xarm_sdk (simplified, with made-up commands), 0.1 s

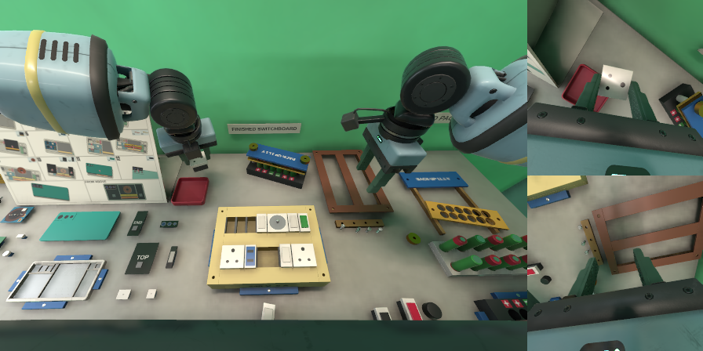R 473 -234 125, 0 0 -100, 100 2 0, 55. L 562 179 95, 31 13 -94, 39 -92 0, 43. Base. Head 0 50. Camera 203 0 449, 64 0 -77, 0 -100 0
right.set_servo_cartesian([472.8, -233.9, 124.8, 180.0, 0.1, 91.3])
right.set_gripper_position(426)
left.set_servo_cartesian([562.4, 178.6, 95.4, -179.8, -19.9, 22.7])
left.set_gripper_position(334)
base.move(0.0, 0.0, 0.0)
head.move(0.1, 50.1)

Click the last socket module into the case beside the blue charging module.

right.set_servo_cartesian([472.9, -234.2, 124.7, 180.0, 0.2, 91.2])
left.set_servo_cartesian([547.8, 164.4, 96.3, -179.7, -19.6, 3.6])
left.set_gripper_position(259)
head.move(0.1, 50.0)
